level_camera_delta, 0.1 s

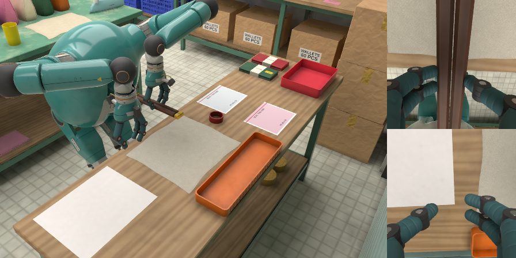R -173 669 828, 1 100 0, 59 0 81, 34, tips 0 -26 146, 12 25 147, -12 25 147. L -120 725 1122, 0 100 0, -59 0 -80, 30, tips 0 24 144, 12 -24 145, -12 -24 145. Base. Camera 867, 2 60 80, 100 -3 0

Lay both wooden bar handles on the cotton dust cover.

R500500500500500500501t500499499i500500500m500500500 L508507494500500500486t500472488i500524491m500524491
